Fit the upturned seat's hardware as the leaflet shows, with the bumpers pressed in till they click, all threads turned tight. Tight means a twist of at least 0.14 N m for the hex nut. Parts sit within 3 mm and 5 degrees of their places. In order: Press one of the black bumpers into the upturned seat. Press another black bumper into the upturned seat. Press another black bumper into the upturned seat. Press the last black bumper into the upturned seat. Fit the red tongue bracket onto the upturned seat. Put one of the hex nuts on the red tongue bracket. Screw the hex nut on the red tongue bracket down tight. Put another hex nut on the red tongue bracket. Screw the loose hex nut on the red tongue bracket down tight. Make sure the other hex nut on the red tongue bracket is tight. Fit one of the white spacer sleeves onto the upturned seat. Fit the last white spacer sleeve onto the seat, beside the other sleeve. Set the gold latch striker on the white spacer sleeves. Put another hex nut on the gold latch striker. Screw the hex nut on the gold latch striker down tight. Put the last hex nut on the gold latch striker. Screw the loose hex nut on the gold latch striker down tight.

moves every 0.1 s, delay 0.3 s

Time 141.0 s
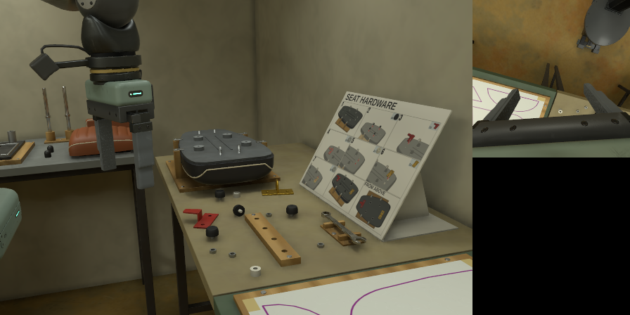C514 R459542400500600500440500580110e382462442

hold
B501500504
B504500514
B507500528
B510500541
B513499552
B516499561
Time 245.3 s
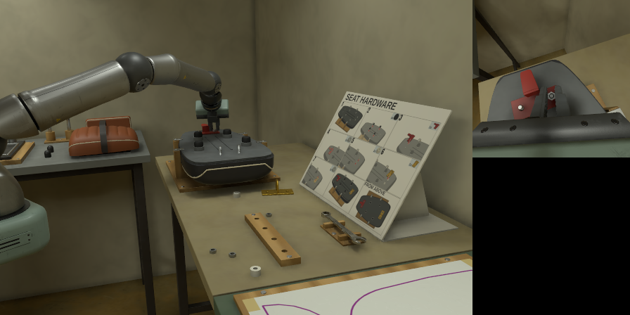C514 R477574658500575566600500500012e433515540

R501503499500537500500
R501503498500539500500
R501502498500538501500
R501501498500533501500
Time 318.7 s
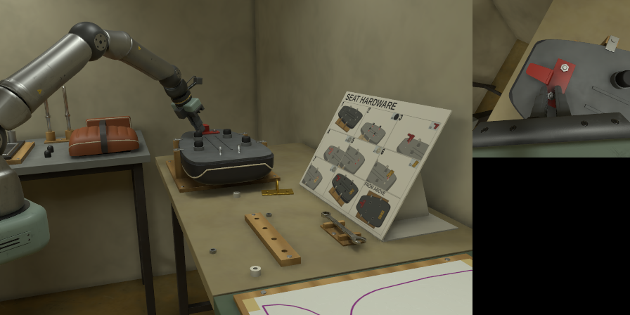C514 R465574653539586533565499424012e401495558

hold
R500501500500494500500
R499501500500484500500
R499500501500473500500e527488479
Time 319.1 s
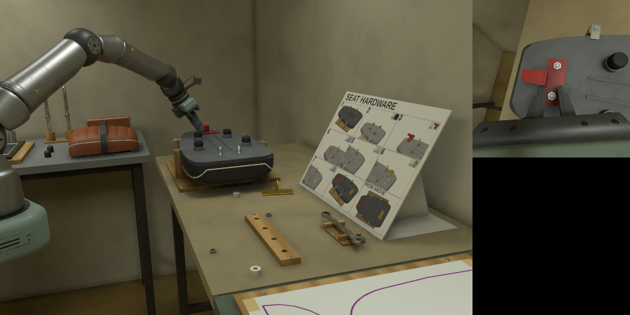C514 R465574653545586525549500413021e396498562

R499500501500463500500
R498501501500458501500
R497499502500457501500
R498498502501461500500
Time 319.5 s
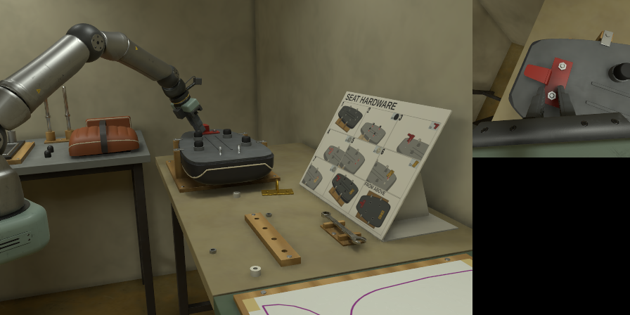C514 R464575653538586535568499427021e402495557

R499499500501468500500
R499500500501479501479
R500500500500491501500
R501500500500498500500
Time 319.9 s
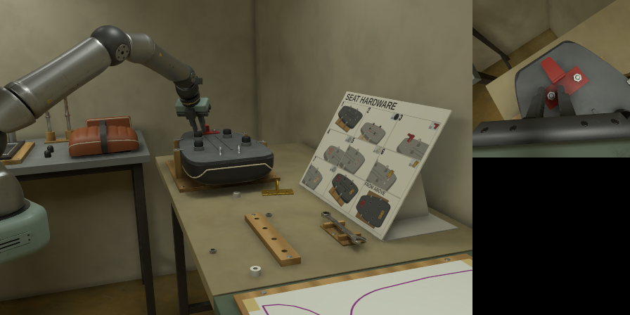C514 R464575654511586550598499480021e421499545

hold
R501500500500506500500
R502501500500516500500
R502501500500527499500
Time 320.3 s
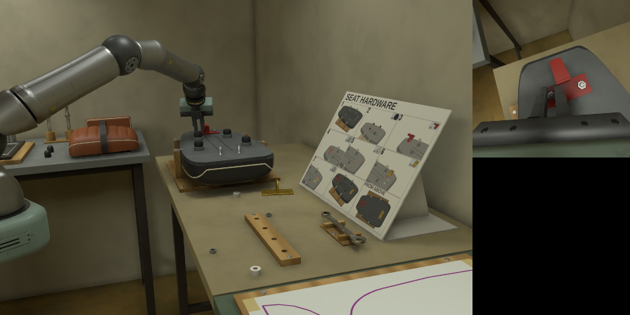C514 R463574654500586551600500500012e426504543

R502501499499536499500
R503502499499541500500
R503502498500543501500
R502501498500539500500
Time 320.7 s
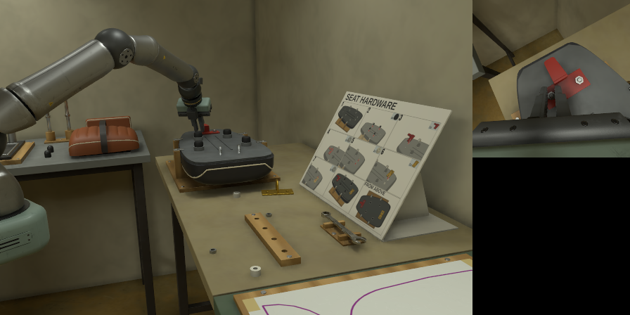C514 R464574654512586550597500476012e420498546

R501500499500532500500
R501500499500521500510
R500500500500509500509
hold
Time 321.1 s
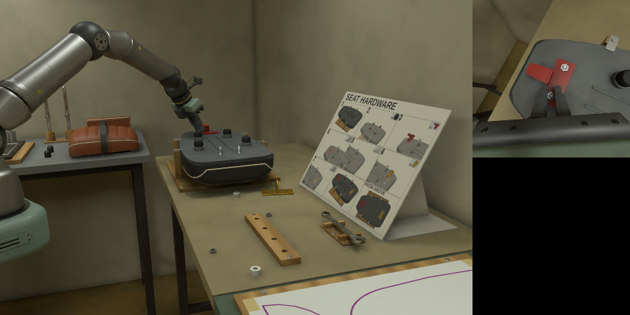C514 R465574653539586533565500424012e401495558

hold
R500501500500494500500
R499501501500484500500
R500500501500473500500
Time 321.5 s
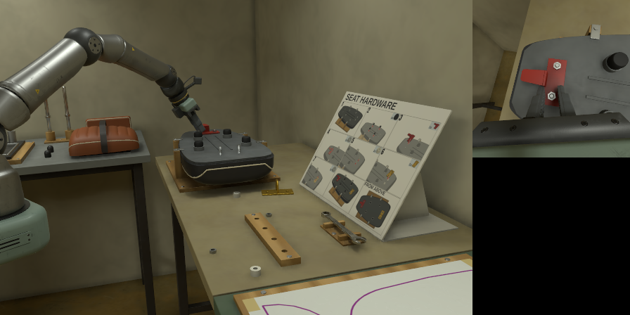C514 R465574653545586526550500413021e397498562

R499501501500464500500
R498501501500458500500
R497499502500457500500
R498499501500461500500
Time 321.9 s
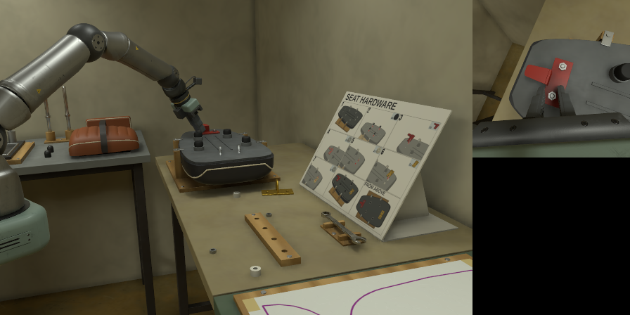C514 R464575653538586535568500427021e402495557

R498499500500468501500
R499499500501479501479
R500500500501491500500
R501500500500498500500
